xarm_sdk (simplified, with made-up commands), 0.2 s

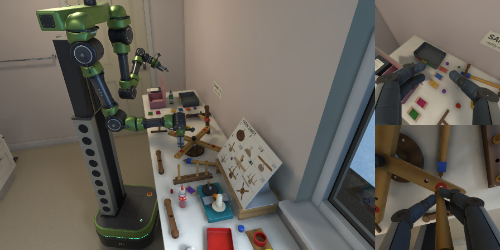R 487 -92 145, -1 7 -100, 6 -100 -7, 2, tips 0 -9 145, 12 11 146, -12 10 146. L 276 557 410, 51 57 -64, 74 -67 0, 42, tips 0 30 145, 12 -29 147, -12 -29 147. Base. Camera 665 -1276 996, -10 85 -51, 99 10 -2
right.set_servo_cartesian([487.4, -91.8, 144.9, -176.1, 0.1, 3.6])
right.set_gripper_position(14)
right.move_thumb(0.0, -8.6, 144.8)
right.move_index(11.5, 11.0, 146.4)
right.move_middle(-11.5, 10.2, 146.3)
left.set_servo_cartesian([276.1, 557.1, 410.0, -179.9, -50.2, 47.9])
left.set_gripper_position(283)
left.move_thumb(0.0, 29.8, 145.4)
left.move_index(11.5, -29.1, 146.8)
left.move_middle(-11.5, -29.5, 146.7)
base.move(0.0, 0.0, 0.0)

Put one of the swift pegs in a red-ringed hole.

right.set_servo_cartesian([488.4, -91.7, 142.3, -178.1, 0.3, 3.6])
right.set_gripper_position(0)
right.move_thumb(0.0, 0.7, 141.2)
right.move_index(11.5, 3.2, 143.5)
right.move_middle(-11.5, 3.3, 143.2)
left.set_servo_cartesian([276.1, 557.0, 410.1, -179.9, -50.2, 47.9])
left.move_thumb(0.0, 29.4, 145.4)
left.move_index(11.5, -29.0, 146.8)
left.move_middle(-11.5, -29.3, 146.7)
base.move(0.1, 0.1, 0.0)
